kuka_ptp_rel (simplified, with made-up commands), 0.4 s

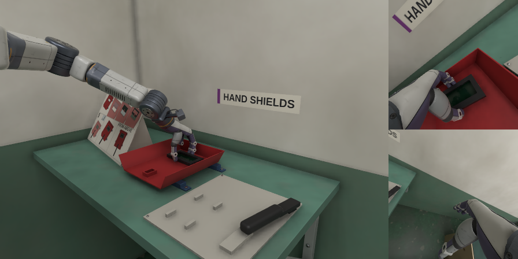R joints 82 65 -53 110 -108 91 -141, 541 -326 350, 0 0 -100, 100 0 0, 96, tips 15 -12 123, 21 106 124, 4 106 125, -13 107 122, -28 104 102. L joints 84 63 -112 95 43 -46 80, 591 394 33, 1 -3 -100, -93 -36 0, 61, tips 14 -8 124, 24 -83 126, 6 -83 125, -10 -43 56, -22 -42 51. Torso joints 754. Base. Camera 250 -384 363, 43 86 -27, 89 -45 -1

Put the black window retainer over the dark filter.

R: PTP_REL {A1 -0.03, A2 0.04, A3 0.01, A4 -0.03, A5 0.02, A6 -0.05, A7 -0.05}
L: PTP_REL {A1 -0.11, A2 -0.14, A3 0.02, A4 -0.08, A5 -0.11, A6 0.00, A7 0.14}
L: GRIP(60.1)
L: SET_thumb({thumb_x -1.6, thumb_y 18.7, thumb_z 1.6})
L: SET_index({index_x 1.1, index_y -10.7, index_z 1.1})
L: SET_middle({middle_x 0.5, middle_y -9.8, middle_z 1.8})
